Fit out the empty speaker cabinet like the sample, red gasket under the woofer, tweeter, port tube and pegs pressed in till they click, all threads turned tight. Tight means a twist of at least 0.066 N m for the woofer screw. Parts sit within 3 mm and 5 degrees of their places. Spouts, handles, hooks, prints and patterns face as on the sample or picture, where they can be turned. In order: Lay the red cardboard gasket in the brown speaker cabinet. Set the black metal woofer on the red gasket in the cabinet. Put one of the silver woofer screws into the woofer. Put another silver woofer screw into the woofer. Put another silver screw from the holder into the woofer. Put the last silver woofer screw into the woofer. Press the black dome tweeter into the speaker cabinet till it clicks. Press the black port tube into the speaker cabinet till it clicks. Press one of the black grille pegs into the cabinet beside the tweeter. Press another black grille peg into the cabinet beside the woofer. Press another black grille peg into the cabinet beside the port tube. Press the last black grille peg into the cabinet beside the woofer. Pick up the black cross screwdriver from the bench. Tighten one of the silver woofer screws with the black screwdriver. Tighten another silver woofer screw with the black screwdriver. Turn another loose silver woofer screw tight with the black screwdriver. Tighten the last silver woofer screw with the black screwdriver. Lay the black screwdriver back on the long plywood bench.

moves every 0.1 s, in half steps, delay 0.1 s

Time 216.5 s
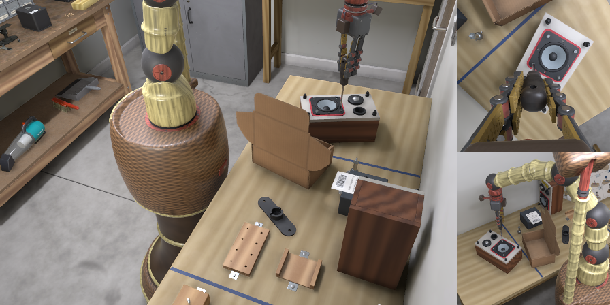C541 R579664528500600500437500577029e485548522

R498496499502380501500
R498496499502380501500
R497496498502380501500
R497496498503378499500
R496496499503378499500
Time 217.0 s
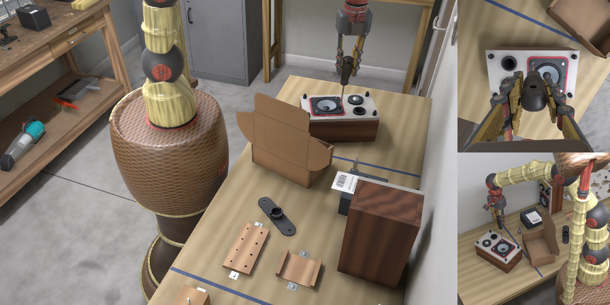C541 R579664528500600500403500477029e485548522

R496496499500380500500
R498496499500380500500
R498496499500378500500
R498496499502378501500
R496496499502378501500
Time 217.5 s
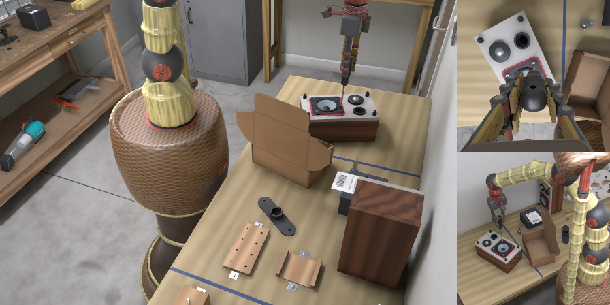C541 R579664528500600500478500402029e485548522

R497496498500378500500
R497496498500380500500
R497496501500380500500
R497496501502378501500
R497496501502378501500
